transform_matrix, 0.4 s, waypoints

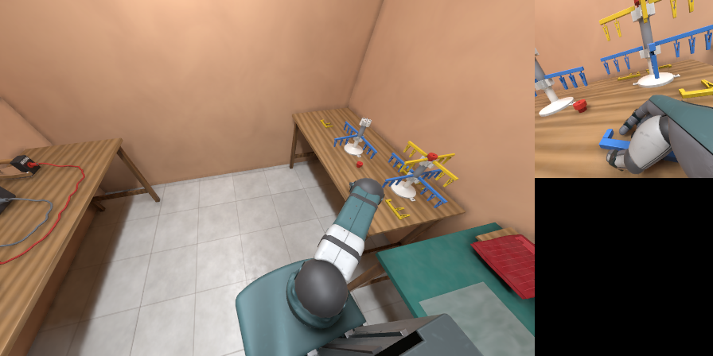R 496 -617 18, 81 -23 -54, -27 -96 0, 17, tips 15 24 124, 16 69 125, 6 43 75. Base. Head -20 48. Camera 15 145 881, 63 -23 -74, -34 -94 0
matrix: 0.519 -0.271 0.811 0.496 -0.145 -0.963 -0.229 -0.617 0.842 0.001 -0.539 0.018; gripper: 0.017; thumb: 0.015 0.024 0.124; index: 0.016 0.069 0.125; middle: 0.006 0.043 0.075
base: 0.000 0.000 0.000
head: -0.351 0.830

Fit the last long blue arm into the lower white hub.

matrix: 0.519 -0.270 0.811 0.496 -0.145 -0.963 -0.228 -0.617 0.842 0.001 -0.539 0.012; gripper: 0.016; thumb: 0.015 0.026 0.124; index: 0.015 0.067 0.125
head: -0.348 0.830
